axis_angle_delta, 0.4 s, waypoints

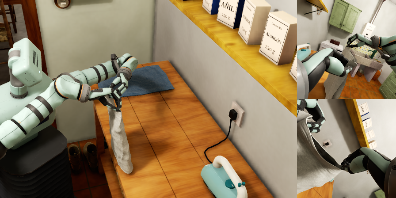R 527 138 1196, 55 27 -79, 40 75 53, 0, tips 11 37 104, 18 44 106, 3 42 105. L 406 217 1162, -12 -94 -31, -98 17 -13, 2, tips 14 -35 102, 17 -50 105, 4 -49 105. Camera 1198 -520 1924, -50 63 -59, 76 64 4

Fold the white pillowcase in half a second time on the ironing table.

right position: 1.5 2.5 -1.7; rotation: 0.74 -0.68 -0.02 2.2; thumb: 0.3 0.8 -0.3; index: -0.1 -0.7 -0.3; middle: 0.0 -0.2 -0.1
left position: 1.5 2.5 -2.0; gripper: 0.0; thumb: 0.1 -1.4 -0.6; index: 0.0 1.3 -0.5; middle: -0.1 0.5 -0.2
